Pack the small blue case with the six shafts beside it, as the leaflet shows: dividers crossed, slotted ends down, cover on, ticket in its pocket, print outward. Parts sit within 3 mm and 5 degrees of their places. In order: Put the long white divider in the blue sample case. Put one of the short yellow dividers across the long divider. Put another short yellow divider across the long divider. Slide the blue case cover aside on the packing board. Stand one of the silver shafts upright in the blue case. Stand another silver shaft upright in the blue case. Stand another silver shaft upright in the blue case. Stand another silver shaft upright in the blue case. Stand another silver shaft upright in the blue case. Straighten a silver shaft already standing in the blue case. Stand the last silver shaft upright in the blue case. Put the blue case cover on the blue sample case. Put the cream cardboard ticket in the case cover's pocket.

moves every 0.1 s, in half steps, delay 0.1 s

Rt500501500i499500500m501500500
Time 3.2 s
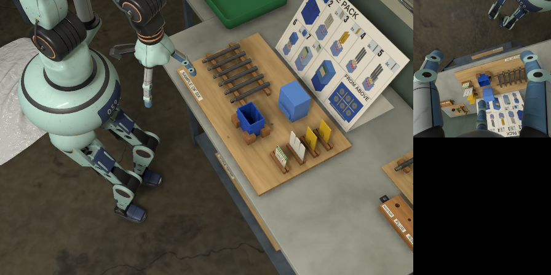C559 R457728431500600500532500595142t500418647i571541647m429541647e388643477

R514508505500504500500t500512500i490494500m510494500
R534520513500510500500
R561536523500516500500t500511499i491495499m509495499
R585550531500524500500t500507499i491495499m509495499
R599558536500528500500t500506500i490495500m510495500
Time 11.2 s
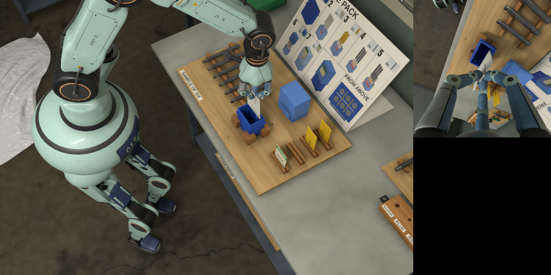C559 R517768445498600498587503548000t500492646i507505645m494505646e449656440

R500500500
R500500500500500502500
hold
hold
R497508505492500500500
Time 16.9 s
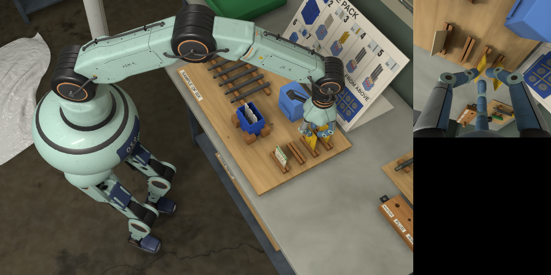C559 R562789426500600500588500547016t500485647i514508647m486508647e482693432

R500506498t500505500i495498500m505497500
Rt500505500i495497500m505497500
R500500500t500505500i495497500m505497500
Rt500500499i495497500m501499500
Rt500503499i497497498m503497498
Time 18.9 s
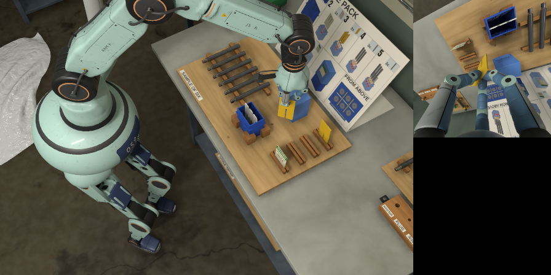C559 R539763437500600499530501595000t500491646i506504646m494504646e462666437

R432504534499434502500
R432504533498434500500
R434502532500434500500
R437502529500440502500
R454502521500456502500
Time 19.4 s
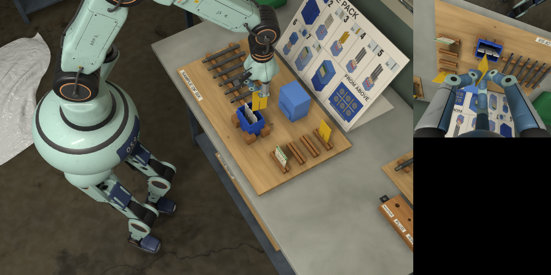C559 R520764446501600498469502595000t500491646i506504646m494505646e448656440

R470502513500472502500
R487500507500486502500
R497500503
hold
hold
hold
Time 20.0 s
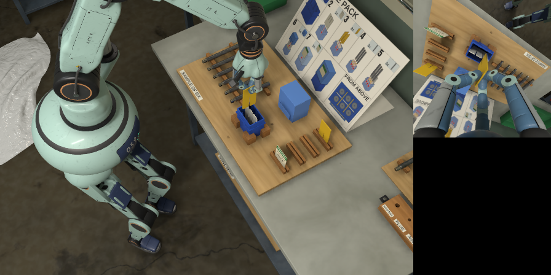C559 R514765448500600498452502587000t500491646i506504646m494505646e444653441

R499514502500502498500
R497530503499502496500
R497538503
R498544500
R500560500
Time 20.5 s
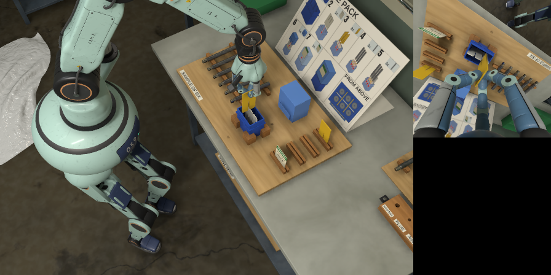C559 R514771449502600498452503588000t500491646i506504646m494505646e446654441

R502574500
R500564500
R498546500
R498522500
hold
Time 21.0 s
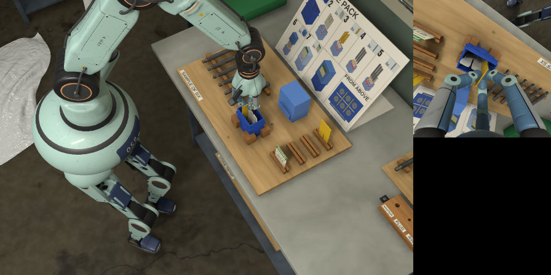C559 R514786449502600498452503588000t500491646i506505646m494505646e455660442

R500502500
hold
Rt500509496i490493493m509492494
R500500500t500503499i496497498m504497498
R500498500t500499500i501500500m499500500
Rt500497500i503501500m498501500
Rt500495500i504502500m496502500
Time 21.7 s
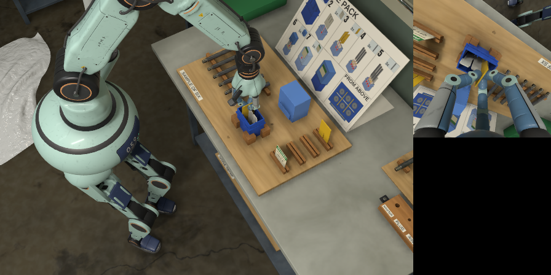C559 R514786449502600498452503588002t500490647i507505647m493505647e455661442

Rt500488500i512506500m488506500
hold
R500498500500502500500t500494500i508504500m492504500
R504484499500504500500i503501500m497501500
R510466498500508500500
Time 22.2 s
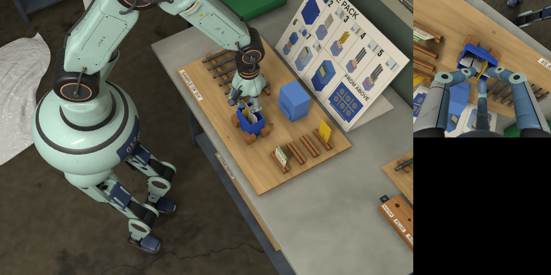C559 R514786449502600498453503588026t500478647i518511647m483511646e455660442

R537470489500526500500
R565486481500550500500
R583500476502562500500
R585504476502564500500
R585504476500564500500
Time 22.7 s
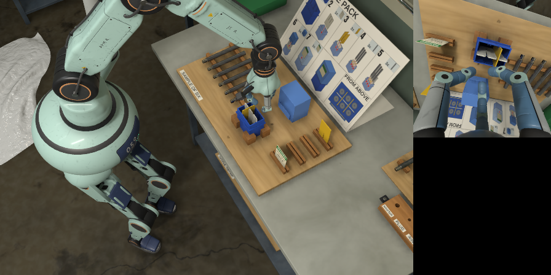C559 R527781445501600498484502599027t500478647i518511647m482511646e459664441

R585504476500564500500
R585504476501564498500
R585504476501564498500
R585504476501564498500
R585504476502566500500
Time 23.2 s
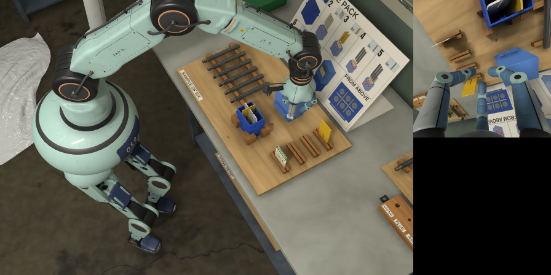C559 R550781439500600499543501590027t500478647i518511647m482511646e474679438

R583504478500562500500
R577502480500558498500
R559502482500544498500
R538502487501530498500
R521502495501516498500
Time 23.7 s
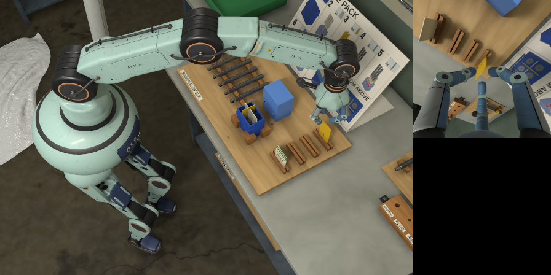C559 R570782433499600500584501554026t500478647i518511647m482511646e486702436

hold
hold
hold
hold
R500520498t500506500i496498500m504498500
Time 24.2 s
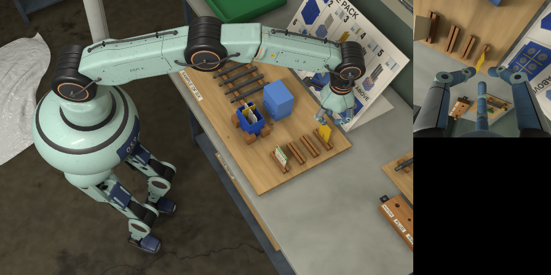C559 R573782432500600500588500548026t500478647i518511647m482511646e488706436

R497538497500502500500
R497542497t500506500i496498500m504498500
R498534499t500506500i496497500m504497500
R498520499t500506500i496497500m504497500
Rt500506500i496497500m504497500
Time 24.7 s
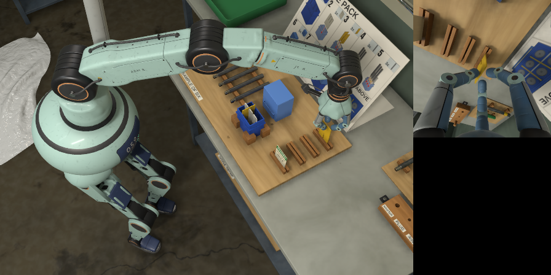C559 R573790432500600500588500548015t500486647i514508647m486508646e489708435

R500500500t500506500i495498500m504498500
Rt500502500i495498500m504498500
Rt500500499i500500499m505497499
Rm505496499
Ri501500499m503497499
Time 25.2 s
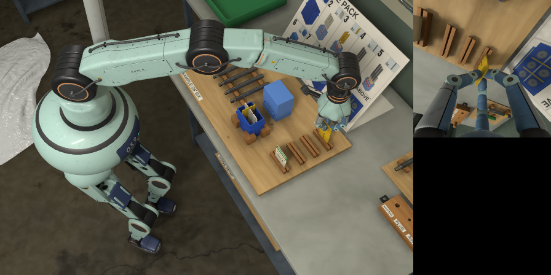C559 R572791431500600500588500548006t500490648i509506647m490506647e489708435

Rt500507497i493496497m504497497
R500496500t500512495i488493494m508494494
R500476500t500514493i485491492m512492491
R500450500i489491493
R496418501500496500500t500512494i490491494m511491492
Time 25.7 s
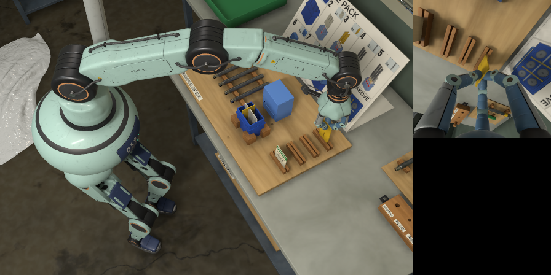C559 R572789431500600500588500548001t500492646i506505645m493505646e488707435

R488396503500490500500
R469398507498474500500
R445416513499454502500
R428448517499442502500
R422482516500436500500
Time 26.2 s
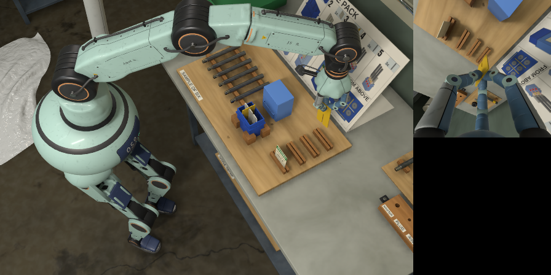C559 R566765433500600499576500564000t500492647i506505645m493505646e480689436

R418498517500432502500i491490493m510491493
R420502517499434502500
R420504517499434502500
R418502517499432502500
R418502517498434500500
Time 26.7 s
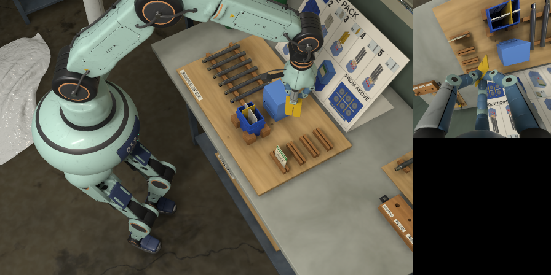C559 R544763438500600499524501597000t500491647i506505645m493505646e464668438

R418504517498434500500
R420504517499436502500
R428502515500440502500
R447502510500456502500i492489493m509490493
R465502508500472502500
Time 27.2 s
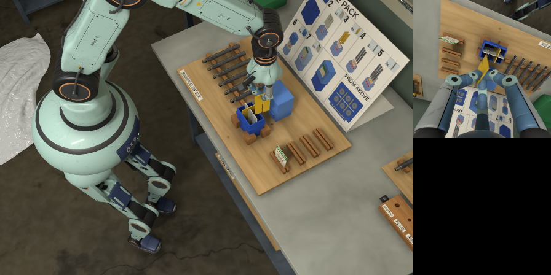C559 R522764442501600498465503594000t500491647i506505645m493505646e448656439

R482500504500486502500
hold
hold
hold
hold
R500514500496498499500
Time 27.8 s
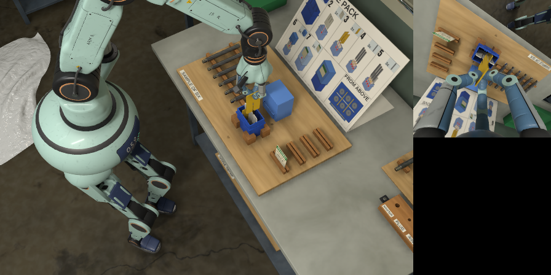C559 R517765443501600498453502588000t500491647i506504645m493504646e445654440

R502528501494496499500
R502538501
R502544500
R500562498
R498574500t499512493i493489493m508490494
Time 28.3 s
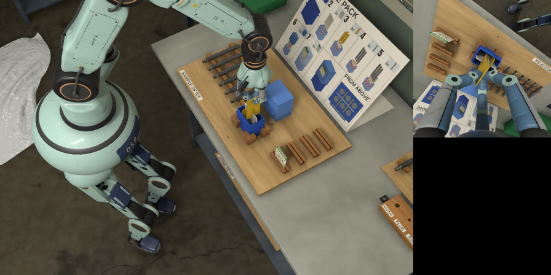C559 R518772443501600495451505587000t500491647i506504645m493504646e449657440

R500564500
R500544500
R498522500
hold
R500502500
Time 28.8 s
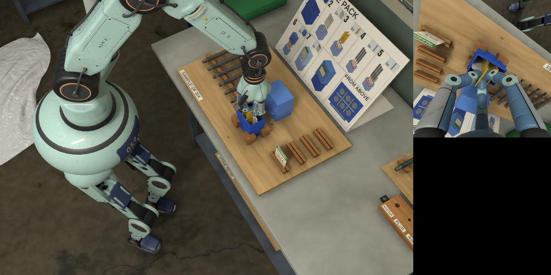C559 R518786443501600495451505587000t500491647i506504645m493504646e457662441

R500502500
Rt500497499i503502500m497502500
Rt500496499
hold
Rt500496500i504501500m496501500
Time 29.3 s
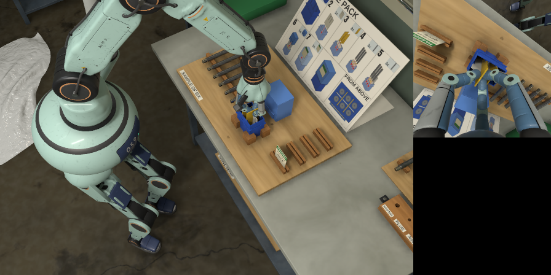C559 R517786443501600495451505587005t500488646i508505645m491505646e457662441

Rt500495500i503501500m497501500
Ri503502500m497502500
Rt500495500i503502500m497502500
Rt500493501i503502500m497502500
Rt500492502i504502501m497502500
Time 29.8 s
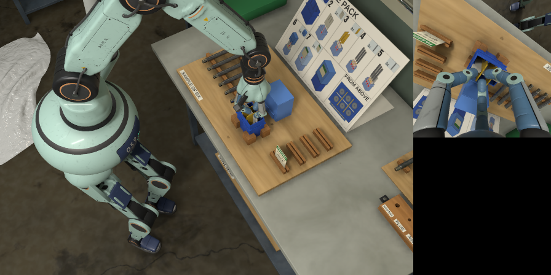C559 R517787443501600495451505587016t500481646i512507645m487507646e457662441

Rt500491502i505503502m496503501
Rt500491502i505503502m496503501
Rt500492501i505503501m495503501
Rt500493500i505502501m495503501
R502498501t500502498i507504500m493504500
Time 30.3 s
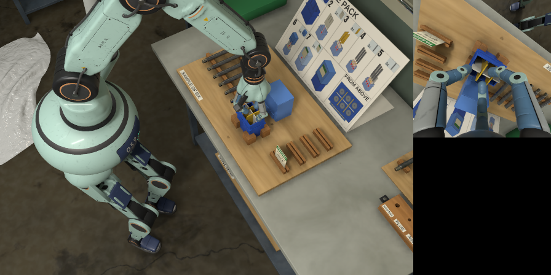C559 R517786443501600495451505587033t500469648i518511647m482511647e457662441

R510486506t500492499i516509500m484509500
R524474515t500480499i525514500m475514500
R548478538502500500500t500476500i524514500m476514500
R567494558504502501500
R575502565505504503500
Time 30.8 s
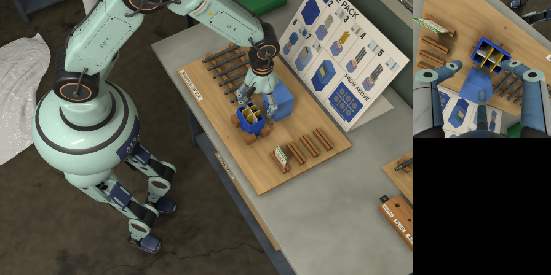C559 R525782449501600496451504587085t500448647i543525647m457525647e458663442

R570504562504504501500
R552504545504502501500
R532502530
R515500513
hold
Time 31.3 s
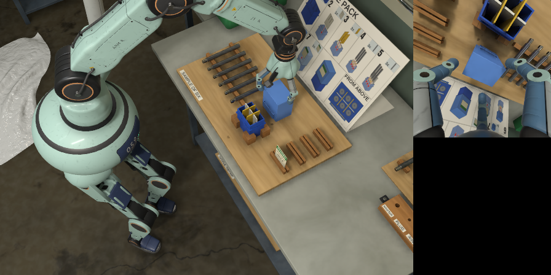C559 R539783462499600499453500588095t500444647i548528647m452528647e469673448

hold
R500500500
hold
hold
R500524500t500502500i498499500m502499500
R500546500501500498500t500507500i492495500m508495500
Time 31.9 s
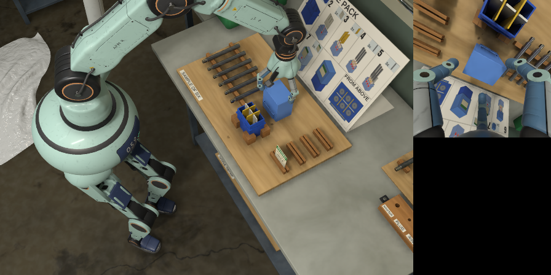C559 R539783462499600499453500588095t500444647i548528647m452528647e469673448

R500552500t500502500i498499500m502498500
R500544500t500507499i491495499m509495499
R498526500t500499500i502501500m498501500
Ri502501500m498501500
hold
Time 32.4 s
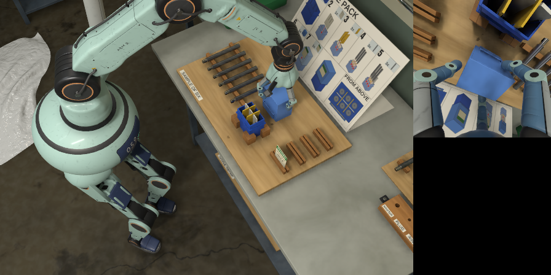C559 R539794462500600500453500588082t500450647i542524647m458524647e473678449

Rt500499500
Rt500505500i496498500m504498500
Rt500505500
Rt500505500
Rt500505500i496497500m504498500
Rt500505500i496497500m504498500
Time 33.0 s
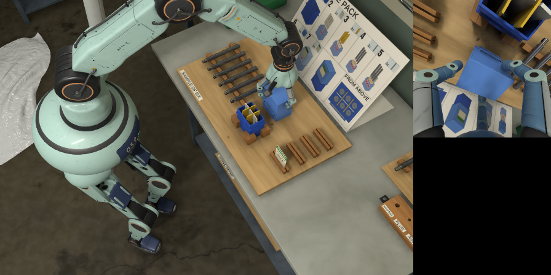C559 R539794462500600500453500588079t500452647i541524647m459524647e473678449

Rt500505500i496497500m504497500
Rt500505500i495498500m504497500
Rt500506500i495498500m505497500
Rt500506500i495498500m505498500
Rt500503499i497498499m504498499
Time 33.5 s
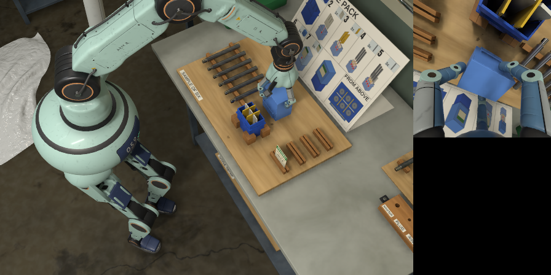C559 R539794462500600500453500588068t500459647i536521647m463521647e473678449

Rt500508497i490493497m510494497
Rt500512496i483490495m516490495
Rt500514496i481489494m518490494
Ri482490495m517490495
Rm517491495
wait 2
R514488497500498500500
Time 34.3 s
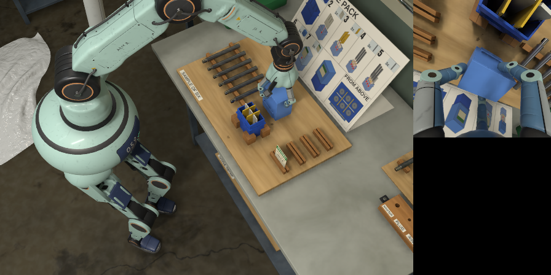C559 R539794462500600500453500588063t500461646i535520646m465520646e473678449

R532478495
R552484492
R563498489500498500500
R550514492
R524520496
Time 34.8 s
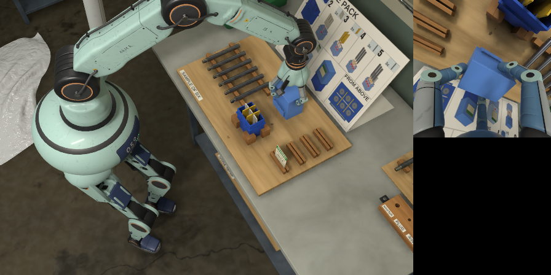C559 R549791460500600500452500588063t500461646i535520646m465520646e477684448

R506514499
hold
hold
hold
R500500500t500506499i491495498m509495498
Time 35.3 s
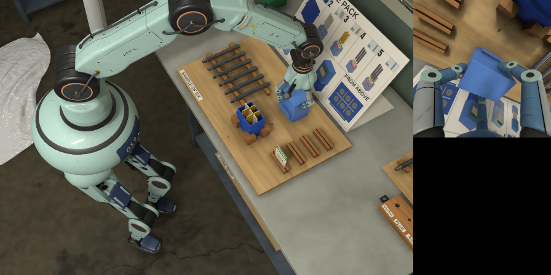C559 R553794460500600500452500588063t500461646i535520646m465520646e479687448

Rt500501500i499500500m501500500
Rt500498500i502501500m498501500
Rt500496500i503502500m497502500
Rt500492500i506503500m494504500
Ri506503500m494504500
Ri503502500m496502500
Rm499501500
